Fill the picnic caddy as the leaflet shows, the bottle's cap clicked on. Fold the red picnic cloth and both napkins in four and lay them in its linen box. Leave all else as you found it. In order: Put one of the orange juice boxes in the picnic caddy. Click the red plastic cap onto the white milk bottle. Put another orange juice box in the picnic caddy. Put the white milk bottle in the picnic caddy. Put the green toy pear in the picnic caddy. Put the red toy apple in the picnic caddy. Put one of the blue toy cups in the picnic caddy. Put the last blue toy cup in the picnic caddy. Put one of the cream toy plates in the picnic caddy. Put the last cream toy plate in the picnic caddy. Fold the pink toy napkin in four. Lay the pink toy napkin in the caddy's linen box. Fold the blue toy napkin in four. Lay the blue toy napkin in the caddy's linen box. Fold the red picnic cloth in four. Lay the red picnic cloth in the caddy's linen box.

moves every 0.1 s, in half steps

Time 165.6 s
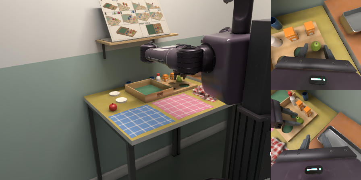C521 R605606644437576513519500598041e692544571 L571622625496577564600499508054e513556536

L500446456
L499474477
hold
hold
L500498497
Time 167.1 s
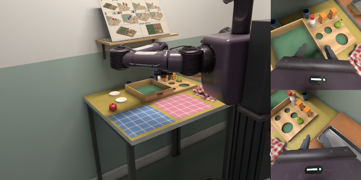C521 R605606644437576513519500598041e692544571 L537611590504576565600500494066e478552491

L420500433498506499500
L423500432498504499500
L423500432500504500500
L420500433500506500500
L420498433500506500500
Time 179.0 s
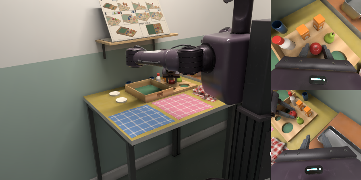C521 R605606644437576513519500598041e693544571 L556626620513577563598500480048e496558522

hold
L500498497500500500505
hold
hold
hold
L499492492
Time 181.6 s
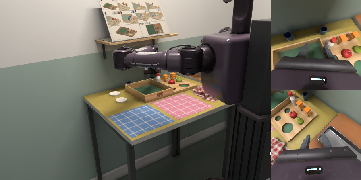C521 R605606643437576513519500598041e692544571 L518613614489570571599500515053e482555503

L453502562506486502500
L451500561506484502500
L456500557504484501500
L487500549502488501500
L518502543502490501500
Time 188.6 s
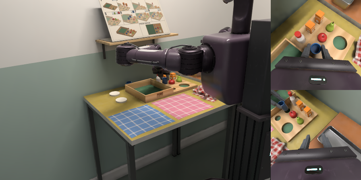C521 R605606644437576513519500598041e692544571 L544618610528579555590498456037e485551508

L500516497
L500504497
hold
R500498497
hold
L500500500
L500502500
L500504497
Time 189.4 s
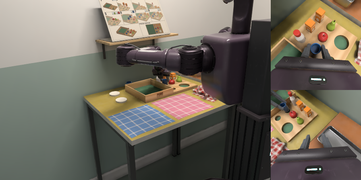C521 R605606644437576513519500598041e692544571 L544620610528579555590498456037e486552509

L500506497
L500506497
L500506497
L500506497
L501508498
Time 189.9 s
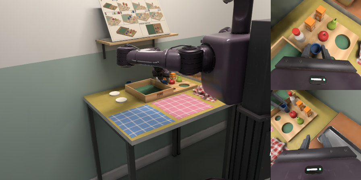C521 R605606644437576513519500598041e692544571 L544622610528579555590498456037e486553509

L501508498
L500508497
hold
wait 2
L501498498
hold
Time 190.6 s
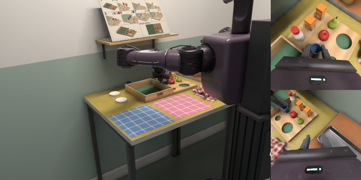C521 R605606644437576513519500598041e692544571 L544624610528579555590498456037e486554509

L503498500
hold
hold
L500498497500500500510
L500498497500500500505
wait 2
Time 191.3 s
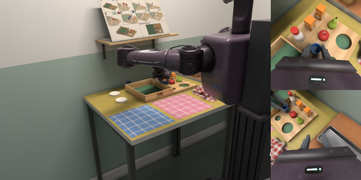C521 R605606644437576513519500598041e692544571 L544624610528579555590498456038e486554509

hold
hold
L501496498
L501486498
L499472494
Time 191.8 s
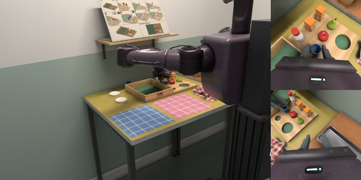C521 R605606644437576513519500598041e692544571 L544622610528579555590498456042e486554509

L491450481
L487434471
L489454477
hold
L500500497
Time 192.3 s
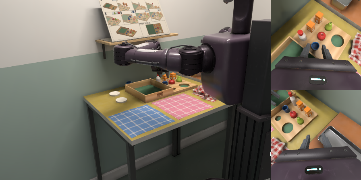C521 R605606644437576513519500598041e692544571 L542612606528579555590498456042e483550504

hold
L495498496500498500504
L471498492503488500500e493494485
L445500487506476499507
L432500485506472499500
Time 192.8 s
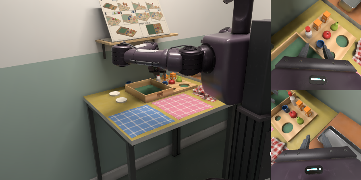C521 R605606644437576513519500598041e692545571 L534612605522577560595499467049e481549500

L430500484506472499503
L432500485506472499500
L433500484506472499504
L433500484507472500500
L432500488507472500500
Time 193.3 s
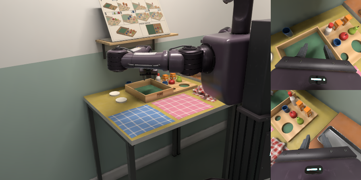C521 R605606644437576513519500598041e692545571 L515613601505574568600499494056e477552488

L431500507504470501500e497500498
L430502529504468501500e502496521
L432504537504468501500
L433504535504470501500
L431502534504470501500
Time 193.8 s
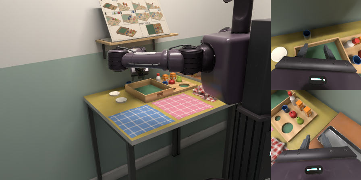C521 R605607644437576513519500598041e692544571 L495614609484571569597499523056e478552490

L434502534503470502500
L453508535500480500500
L472514536494490498500
L477518535491494499500e522498555
L482516532494496498500
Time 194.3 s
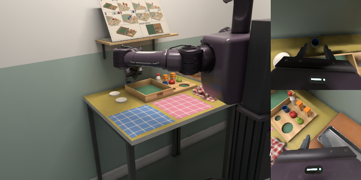C521 R605606644437576513519500598041e692544571 L484618619475574563593500537056e482553502

L489506519497498498500
hold
hold
L502498497
L501500498
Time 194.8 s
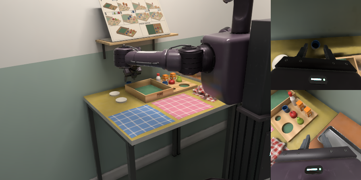C521 R605606643437576513519500598041e693544571 L483618621476574562593499537056e483553505

L498508506
L495516511499500502500
L493520513
L493518513
L495516514498500499500
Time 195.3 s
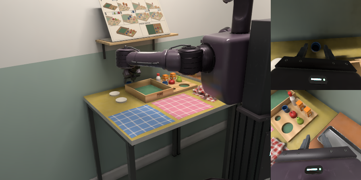C521 R605606644437576513519500598041e692544571 L481623624475575562593500537056e485555508

L495516511
L498510506499500502500
hold
hold
L500496497500500500488
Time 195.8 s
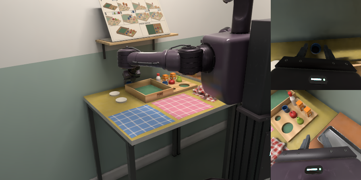C521 R605606644437576513519500598041e693544571 L481625626475575561593501537056e487556510

hold
hold
hold
hold
hold
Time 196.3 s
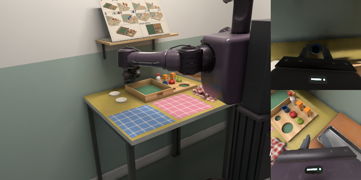C521 R605606644437576513519500598041e693544571 L480625626475576561593501537044e487556510

L501498498501500498489
hold
hold
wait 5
L500488497503500502500
L500476497509500504500
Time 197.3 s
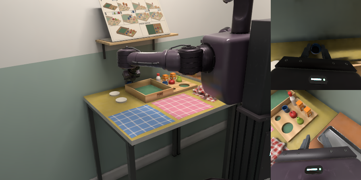C521 R605606644437576513519500598041e693544571 L481625626475575561593500537037e486556510

L501460498517500507500
L503450500523500509500e486490475
L506446495525502510500
L513450489523504509500
L525462479516508504500
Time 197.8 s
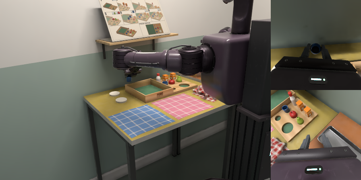C521 R605606644437576513519500598041e693545571 L482612625470559575593501536037e481554500

L538474468509512501500
L548484461500518500500
L558492458493522500500
L562496456491524499500
L562496456491524499500e492490480
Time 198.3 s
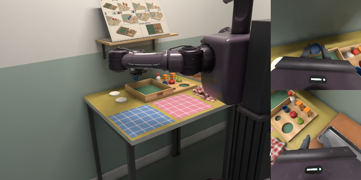C521 R605606644437576513519500598041e692545571 L494608616482559579598501522037e478553490

L560496454491526499500e492488480
L562496456491526499500
L563498464491526499500
L563500471492528501500
L564500477492530501500
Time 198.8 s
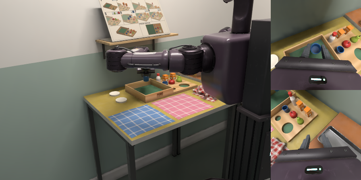C521 R605606644437576513519500598041e692544571 L513608605504566575600501494037e477551485

L564500477492532501500
L563500474493532503500
L563498474494530501500
L563500474493530500500e504490515
L563500474492530501500
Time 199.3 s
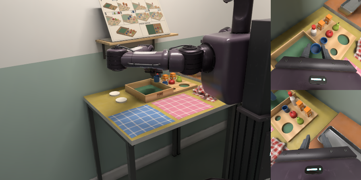C521 R605606644437576513519500598041e692544571 L529608599522570568595501468037e477550487

L563500474493530503500
L560500474493530503500
L557498482496526502500
L555498488497522500500
L557500489497522500500
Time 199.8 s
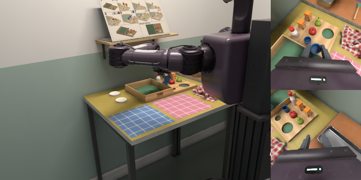C521 R605606644437576513519500598041e692544571 L547608593539575554581500442037e479549493

L551502490499520502500
L533510495500512500500
L513518499e507498515
L503526500e506502512
L500530500
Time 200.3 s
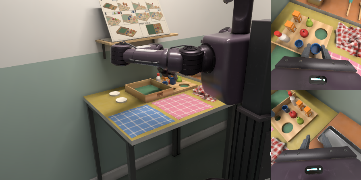C521 R605606644437576513519500598041e692545571 L555612593543575550575500434037e480549498

L500534497
L500532497
L500518497
L500506497
hold
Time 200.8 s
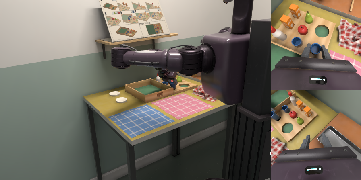C521 R605606644437576513519500598041e692544571 L555619592543575550575500434037e481552498

hold
L499500502
L499502502
L500504500
L498504499
L500506497
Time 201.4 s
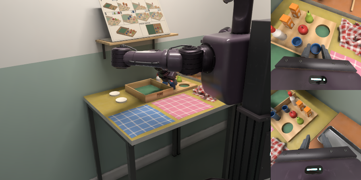C521 R605606644437576513519500598041e692544571 L554620593543575550575500434037e481552499

L500506497
L501506498
L501508498
L500508497
L500508497
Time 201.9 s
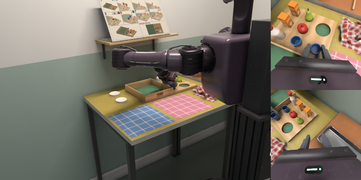C521 R605606644437576513519500598041e692544571 L555623593543575550575500434037e481553499

hold
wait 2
L500498497500500500510
L500498497500500500507
hold
hold
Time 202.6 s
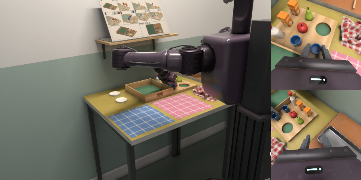C521 R605606644437576513519500598041e692544571 L554623593543575550575500434039e481553499

hold
hold
L501492498
L501480498
L494462491
L480442476
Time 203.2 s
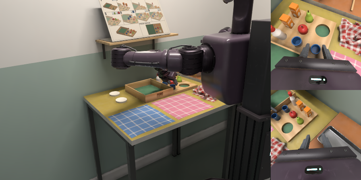C521 R605606644437576513519500598041e692544571 L554620593543575550575500434044e480552498

L479448475
L491474486
hold
L500500500
hold
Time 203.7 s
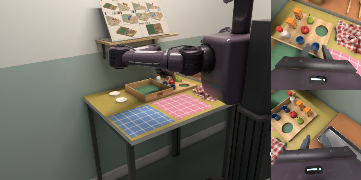C521 R605606644437576513519500598041e692544571 L551612589543575550575500434044e479550493

hold
hold
L500498497
L500498497
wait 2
L457500481498486503509e493494473
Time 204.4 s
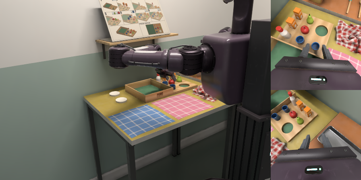C521 R605606644437576513519500598041e692544571 L551612589543575550575500434044e479550493

L412502464495474504518e482494433
L397502455494470501500
L398502456494470501527
L399500459495472504500
L400502460494472505516
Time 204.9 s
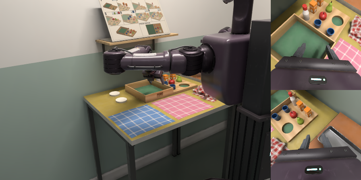C521 R605606643437576513519500598041e692545571 L524613578527579555590499457071e475551471

L400502460493470503500
L399502459493470503509
L400502458495470504500
L402504459495472504500
L413512467495478504500
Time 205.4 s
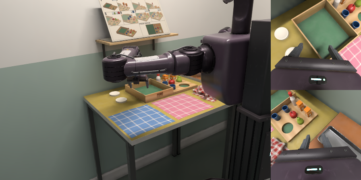C521 R605606643437576513519500598041e692545571 L496614567509582556599500484090e477553454

L424518475496486502500
L429522479497488500500
L429522479497490500500
L428522477497490500500
L434518479497490500500
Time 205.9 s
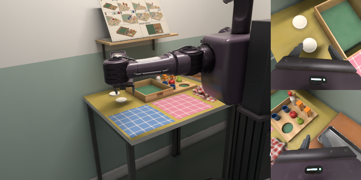C521 R605606644437576513519500598041e692545572 L477619561503584554600500494090e479554449

L463510486497494500500
L489502495
hold
hold
hold
hold
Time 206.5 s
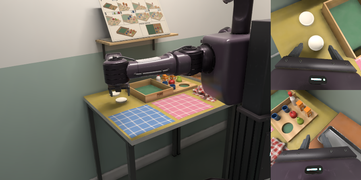C521 R605606644437576513519500598041e692545571 L470622559501585553600500498090e479554448

L504498501
hold
hold
hold
L503510507
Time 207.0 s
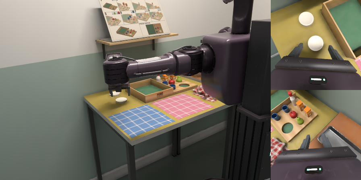C521 R605606644437576513519500598041e692545571 L470622560501585553600500498090e479554449

L501522516
L502526518
L503526517
L503526517
L502524514
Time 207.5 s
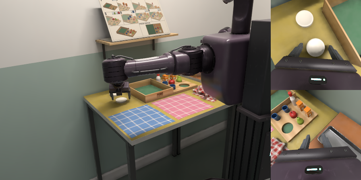C521 R605606644437577513519500598041e692545571 L470629564501585553600500498090e477554454

L503514507
hold
L501498498
L501498498500498500486
hold
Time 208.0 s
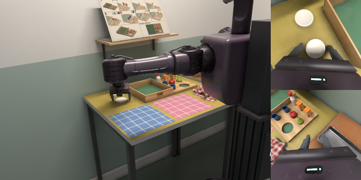C521 R605606643437576513519500598041e692545571 L471631566501585553600500499090e477555456

hold
hold
hold
hold
L501498498500500500489
hold
